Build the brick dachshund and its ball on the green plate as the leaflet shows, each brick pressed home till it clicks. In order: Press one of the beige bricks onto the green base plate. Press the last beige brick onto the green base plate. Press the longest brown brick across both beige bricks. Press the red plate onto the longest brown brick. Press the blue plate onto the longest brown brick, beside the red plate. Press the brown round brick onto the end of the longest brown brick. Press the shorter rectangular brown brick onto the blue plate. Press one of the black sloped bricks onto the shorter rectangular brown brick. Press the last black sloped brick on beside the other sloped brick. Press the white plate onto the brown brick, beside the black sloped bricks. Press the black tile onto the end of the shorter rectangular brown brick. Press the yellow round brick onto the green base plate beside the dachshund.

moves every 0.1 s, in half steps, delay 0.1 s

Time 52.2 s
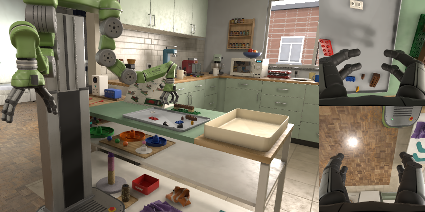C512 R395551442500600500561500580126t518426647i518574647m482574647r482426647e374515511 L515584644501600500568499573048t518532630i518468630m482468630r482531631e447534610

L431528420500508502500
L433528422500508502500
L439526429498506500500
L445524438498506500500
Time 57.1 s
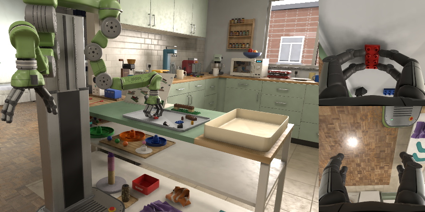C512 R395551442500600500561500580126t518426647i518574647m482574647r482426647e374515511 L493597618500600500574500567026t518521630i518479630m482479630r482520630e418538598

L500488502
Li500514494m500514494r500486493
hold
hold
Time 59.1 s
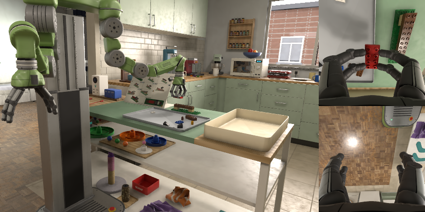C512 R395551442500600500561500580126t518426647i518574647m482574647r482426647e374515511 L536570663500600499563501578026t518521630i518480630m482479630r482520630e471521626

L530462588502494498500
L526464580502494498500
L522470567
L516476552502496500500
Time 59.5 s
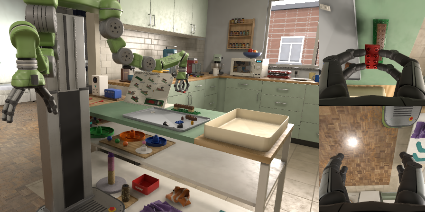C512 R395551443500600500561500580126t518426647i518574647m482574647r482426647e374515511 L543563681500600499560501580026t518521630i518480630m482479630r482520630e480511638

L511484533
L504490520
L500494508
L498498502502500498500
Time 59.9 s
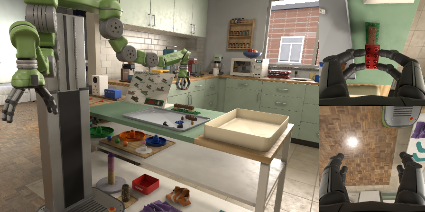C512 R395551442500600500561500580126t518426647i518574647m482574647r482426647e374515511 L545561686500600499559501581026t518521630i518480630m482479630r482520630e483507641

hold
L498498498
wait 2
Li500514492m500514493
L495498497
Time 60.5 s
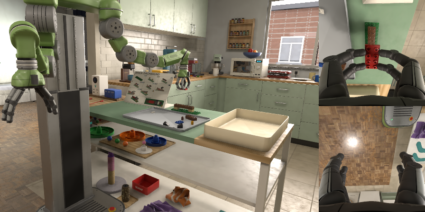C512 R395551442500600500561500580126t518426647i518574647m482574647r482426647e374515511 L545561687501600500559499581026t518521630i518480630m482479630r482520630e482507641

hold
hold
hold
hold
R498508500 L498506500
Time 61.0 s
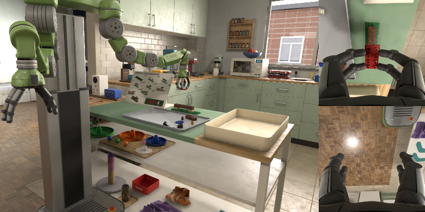C512 R395551442500600500561500580126t518426647i518574647m482574647r482426647e374515511 L545561686501600500559499581026t518521630i518480630m482479630r482520630e482507641

R498522498e500522500 L498520500e502518502
R498536498e500536500 L498534498e500534500
R498548500e500548500 L496546499e500544500
R498550500e500550502 L498546500e500544500
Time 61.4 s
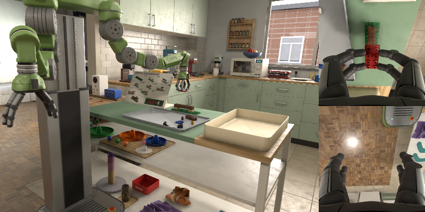C512 R395557442500600500561500580126t518426647i518574647m482574647r482426647e374523511 L545567686501600500559500581026t518521630i518480630m482479630r482520630e482514641

R496546499e500546500 L498544500e500544502
R496544499e500542500 L498540500e500544500
R496546499e500544500 L496544499e500546500
R498542500e500544500 L496540499e500544500
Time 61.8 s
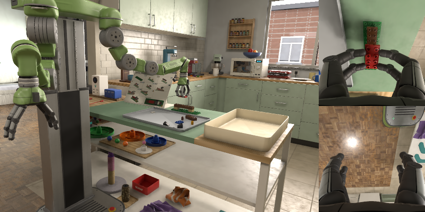C512 R395567442500600500561500580126t518426647i518574647m482574647r482426647e374533511 L545577686501600500559500581026t518521630i518480630m482479630r482520630e482524641

R498542500e500544500 L498540498e502542502
R498540498e500540500 L498538500e502542502
R498532498e500532500 L498530500e502538502
R498516500e500518500 L498514500e502522502
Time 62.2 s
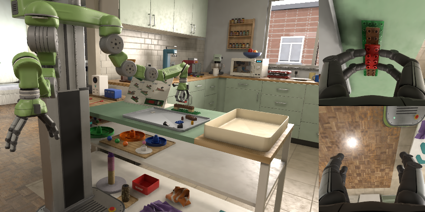C512 R395575442500600500561500580126t518426647i518574647m482574647r482426647e374540511 L545586686501600500559500581026t518521630i518480630m482479630r482520630e482531641

hold
hold
L496498499
hold
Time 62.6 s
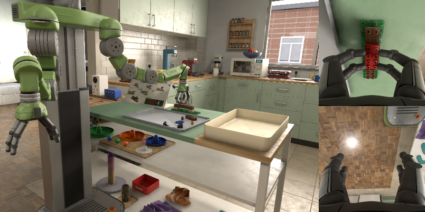C512 R395577442500600500561500580126t518426647i518574647m482574647r482426647e374542511 L545588686501600500559500581026t518521630i518480630m482479630r482520630e482534641

hold
hold
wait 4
L498504498500498502500
L498508498
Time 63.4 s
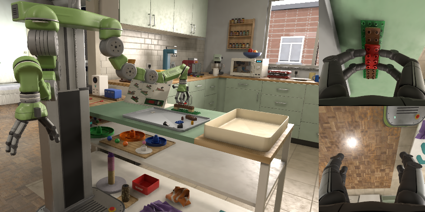C512 R395577442500600500561500580126t518426647i518574647m482574647r482426647e374542511 L544588686500600500558500581026t518521630i518480630m482479630r482520630e482534641

L498508498498500502500
L498506500
L498506500
L498510500
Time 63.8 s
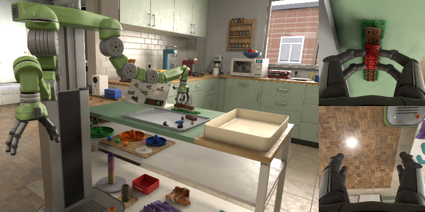C512 R395577442500600500561500580126t518426647i518574647m482574647r482426647e374542511 L545590686499600499558501581026t518521630i518480630m482479630r482520630e483533641

L496518499
R498500500 L496526499
L496534499
L496540499i500513494m500513494
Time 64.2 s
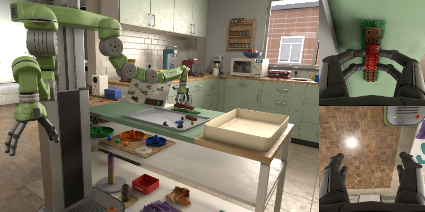C512 R394578442500600500561500580126t518426647i518574647m482574647r482426647e374542511 L545591686500600500558500581026t518521629i518479629m482479629r482521630e483534641

L496536499
hold
hold
L496518499t500494498i500511497m500511497r500489496
L496504499t500498499i500504499m500504499r500496499
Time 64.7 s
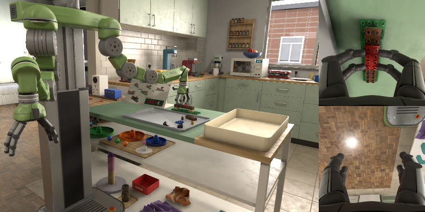C512 R394578442500600500561500580126t518426647i518574647m482574647r482426647e374542511 L545591686501600500558499581026t518521629i518479629m482478629r482520629e483534641

L496502499t500501500i500499500m500499500r500500501
Lt500502500r500501500
Lt500503500i500498500m500498500r500503500
Lt500503500i500497500m500497500r500503500
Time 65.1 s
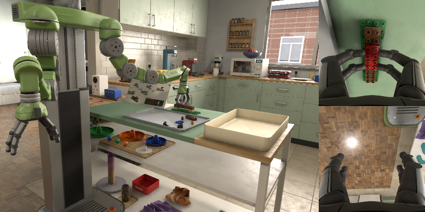C512 R395577442500600500561500580126t518426647i518574647m482574647r482426647e374542511 L545591686499600499558501581028t518522629i518478629m482478629r482521629e483534641

Lt500505500i500495500m500495500r500507500
Lt500504501i500495501m500496501r500507501
Lm500497501r500505501
Lt500502501
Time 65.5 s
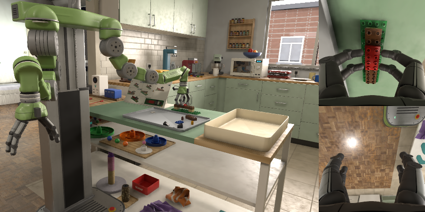C512 R395577442500600500561500580126t518426647i518574647m482574647r482426647e374542511 L545592686499600499558501581038t518527630i518474629m482473629r482527630e483534641

L498494498i500498501m500498501
L498482500t500504501i500496501m500496501r500503501
L498468498
L496464489500494500500r500503500
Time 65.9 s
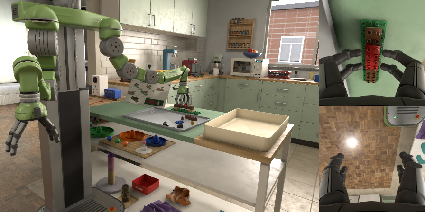C512 R395577442500600500561500580126t518426647i518574647m482574647r482426647e374542511 L545589686499600499558501581043t518530631i518471630m482471630r482529631e483533641

L495470473500488500500t500501500
L489486447500476500500m500499500
L486500421500462500500
L484510401500454500500
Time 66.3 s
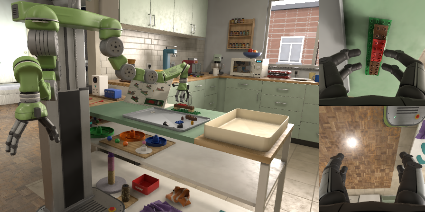C512 R395577442500600500561500580126t518426647i518574647m482574647r482426647e374542511 L543585678500600500546500589047t518532631i518469631m482469631r482531630e480537634

L484512391500450500500
L484512389498448500500
L484512389498448500500
L484512389498448502500
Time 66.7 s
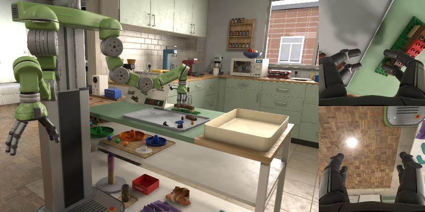C512 R395578442500600500561500580126t518426647i518574647m482574647r482426647e374542511 L540587655501600500511500599047t518532631i518469631m482469631r482532630e472547621

L484512387498446502500
L484512389498446500500
L484512389498448500500
L484512389498448500500
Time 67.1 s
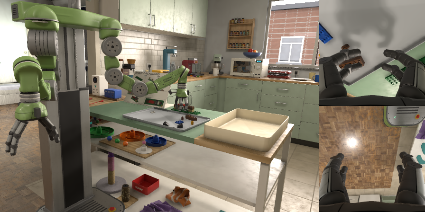C512 R395578442500600500561500580126t518426647i518574647m482574647r482426647e374542511 L537590631500600501471500596047t518532631i518469631m482469631r482532630e466553610

L484512391498450500500
L485510403498454500500
L488510419498460500500
L490510439498470500500
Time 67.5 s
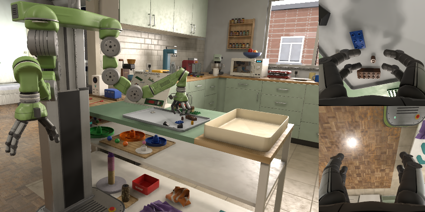C512 R395578442500600500561500580126t518426647i518574647m482574647r482426647e374542511 L534592608500600501439500579047t518532631i518469631m482469631r482532630e462558603

L494510458498480500500
L496514478
L498516492
L498510500500500500500
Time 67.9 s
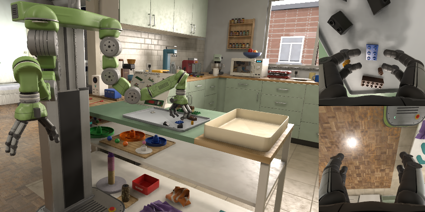C512 R395578442500600500561500580126t518426647i518574647m482574647r482426647e374542511 L533595601500600500429500571047t518532631i518469631m482469631r482532630e461560601

hold
hold
hold
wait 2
L500500502
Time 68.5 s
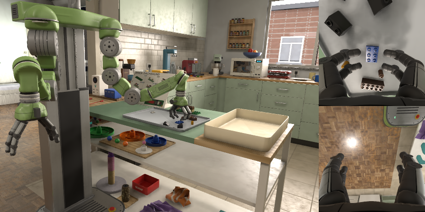C512 R395578442500600500561500580126t518426647i518574647m482574647r482426647e374542511 L533596601500600500429500571047t518532631i518469631m482469631r482532630e461561601

hold
hold
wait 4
L498514502500504500500t500495500i500506500m500506500r500495500
L498530502498508500500t500490500i500511500m500511500r500489500
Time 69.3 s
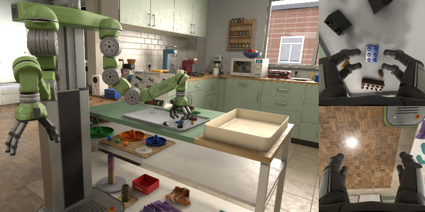C512 R395578442500600500561500580126t518426647i518574647m482574647r482426647e374542511 L533596601500600500430500571047t518532631i518469631m482469631r482532630e461561601

L498524502t500490500i500512500m500512500r500488500
L498510500t500494500i500504500m500505500r500495500
Lt500499498i500503498m500503498r500497498
Lt500499498i500503498m500503498r500497498
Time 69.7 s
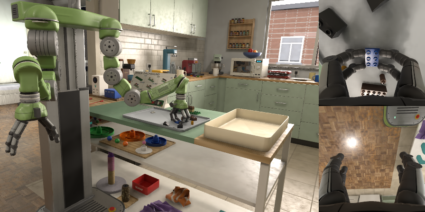C512 R395578442500600500561500580126t518426647i518574647m482574647r482426647e374542511 L533601601500600499432500573028t518522631i518479631m482479631r482522631e461563601

Lt500498499i500504498m500504498r500496498
Li500504499m500504499
L498500502t500497500i500505499m500505499r500495499
Lt500496499i500506498m500506498r500494498
Lt500496498i500507497
L498500500t500495498i500508497m500508497r500493497e498496498
L498496500i500509496r500492496
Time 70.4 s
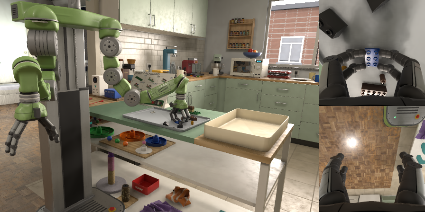C512 R395578442500600500561500580126t518426647i518574647m482574647r482426647e374542511 L533601601500600499432500573026t518521630i518480630m482480630r482521630e461563601

L498492500t500494497m500509496r500491496
L498484502i500510495m500510495r500490496
L498480500
L498480500t500493496i500512494m500512494r500488494
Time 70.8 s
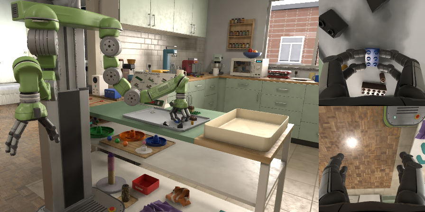C512 R395578442500600500561500580126t518426647i518574647m482574647r482426647e374542511 L533599601500600499432500573026t518521630i518480630m482480630r482521630e461561602

L498484500
L498490500t500491496i500513494m500513494r500487494
hold
hold
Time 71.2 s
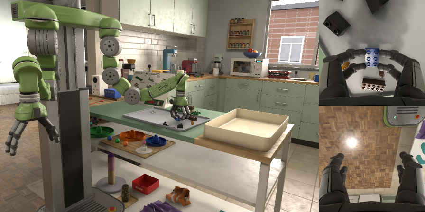C512 R395578442500600500561500580126t518426647i518574647m482574647r482426647e374542511 L533596601500600499432500573026t518521630i518480630m482480630r482521630e461560601

L498488502
L501476504500502500500
L504476518500510500500
L511482536500518500500
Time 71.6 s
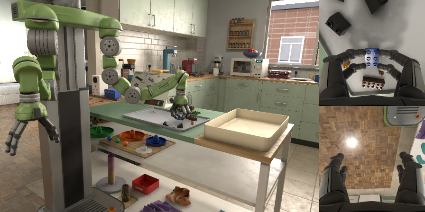C512 R395578442500600500561500580126t518426647i518574647m482574647r482426647e374542511 L534593602500600499433500574026t518521630i518480630m482480630r482521630e462558602

L521488563500532500500
L527488584500544500500
L531488594500550498500
L532488598502552498500
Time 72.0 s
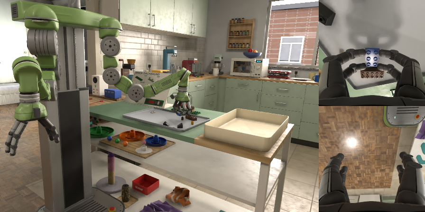C512 R395578442500600500561500580126t518426647i518574647m482574647r482426647e374542511 L539591616499600499455501589026t518521630i518480630m482480630r482521630e468553608

L532488600502552500500
L532488600502552500500
L532486598500552498500
L531486596500550498500
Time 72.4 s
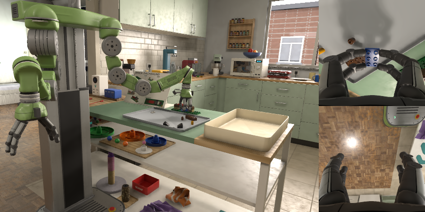C512 R395578442500600500561500580126t518426647i518574647m482574647r482426647e374542511 L545589635499600499488501599026t518521630i518480630m482480630r482521630e475548615

L532488598502550498500
L532488598502552498500
L531486594502550500500
L527486586502546498500
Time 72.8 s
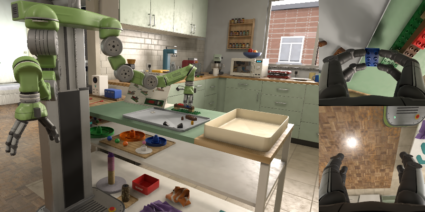C512 R395577442500600500561500580126t518426647i518574647m482574647r482426647e374542511 L553586659498600499531502595026t518521630i518480630m482480630r482521630e487536629

L523488573502540498500
L518492558502530498500
L514500538502520498500
L507510523502514498500
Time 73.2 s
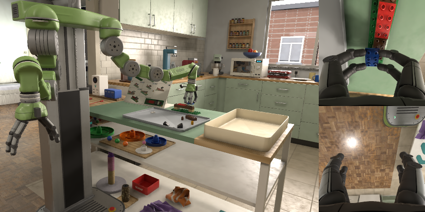C512 R395577442500600500561500580126t518426647i518574647m482574647r482426647e374542511 L558585674498600499555502583026t518521630i518480630m482480630r482521630e493526637

L502516510
L500514502
L500508498
hold
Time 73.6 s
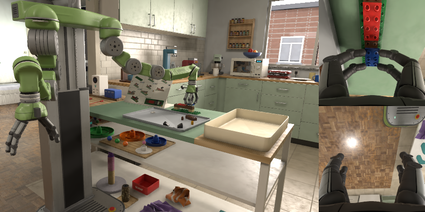C512 R395577442500600500561500580126t518426647i518574647m482574647r482426647e374542511 L559588676499600499559501581026t518521630i518480630m482480630r482521630e493526638

hold
hold
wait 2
L496496499
hold
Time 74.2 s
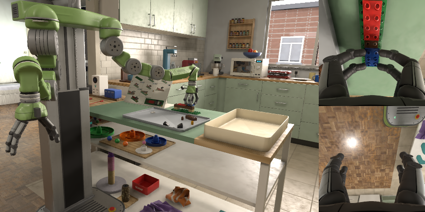C512 R395577442500600500561500580126t518426647i518574647m482574647r482426647e374542511 L559588676499600500559501581026t518521630i518480630m482480630r482521630e493527638

hold
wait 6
L497498496502500500500
L497500495
hold
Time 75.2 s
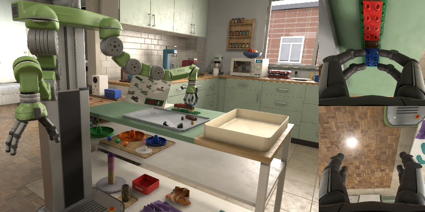C512 R395577442500600500561500580126t518426647i518574647m482574647r482426647e374542511 L559588676499600500559500581026t518521630i518480630m482480630r482521630e492528637

L498500498
L498502500
L496506501
L496508501t500491495i500514493
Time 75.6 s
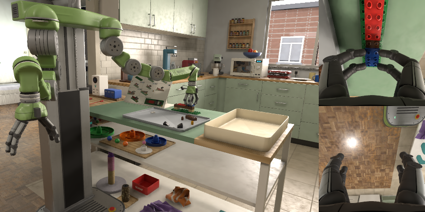C512 R395577442500600500561500580126t518426647i518574647m482574647r482426647e374542511 L559589675499600500559500581026t518521630i518480630m482480630r482521630e492528637

L498510498
L498514498
L498522498500502502500
L498528498
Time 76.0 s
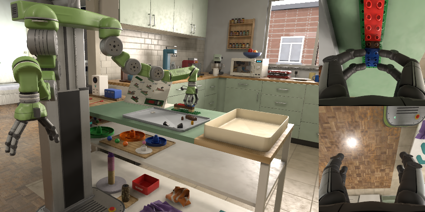C512 R395578442500600500561500580126t518426647i518574647m482574647r482426647e374542511 L559590675500600501559500581026t518521630i518480630m482479630r482521630e493528637

L496534499
L496530499
hold
L496530499498500502500
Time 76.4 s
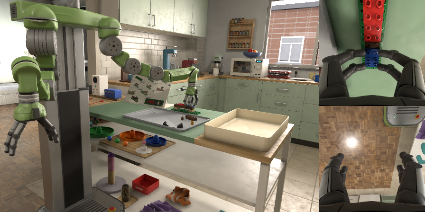C512 R394578442500600500561500580126t518426647i518574647m482574647r482426647e374542511 L559591675500600501559499580026t518521629i518479629m482479629r482521629e493528637

hold
L496526499t500494497i500511496m500511496r500490496
L496514499t500498499i500504499m500504499r500496499
L498502498t500501500i500500501m500500501r500500501
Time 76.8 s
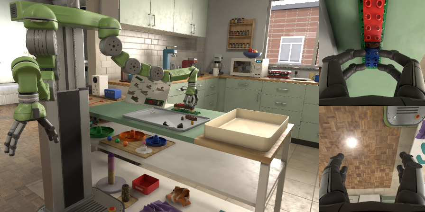C512 R394578442500600500561500580126t518426647i518574647m482574647r482426647e374542511 L559591675500600501559499580026t518522629i518480629m482479629r482521629e493528637

L498500498t500501500i500498500m500499500r500501500
Lt500502500m500498500r500502500
Lt500503500i500497500m500497500r500503500
Lt500505500i500495500m500494500r500506500
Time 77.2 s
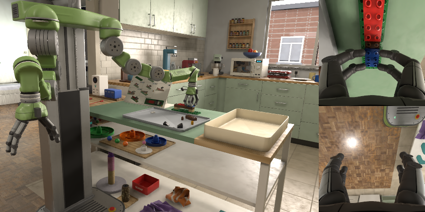C512 R395577443500600500561500580126t518426647i518574647m482574647r482426647e374542511 L559591675499600501559500580029t518523629i518478629m482478629r482522629e493528637

Lt500505501i500495501m500494501r500507501
Li500495501r500505501
Lr500502501
L496496501m500499501
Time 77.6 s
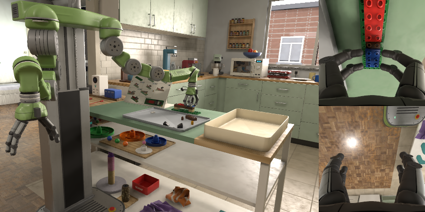C512 R395577442500600500561500580126t518426647i518574647m482574647r482426647e374542511 L559591675499600501559500580039t518528630i518474630m482473630r482528630e493528637

L496484501
L498470498
L496464491
L492468479500502500500
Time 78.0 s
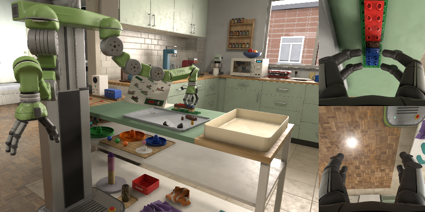C512 R395577442500600500561500580126t518426647i518574647m482574647r482426647e374542511 L559587675499600501559500581041t518529630i518472630m482472631r482529630e492528637

L486482460500508500500
L480496439498512498500
L475506417498516498500
L473508405498518498500
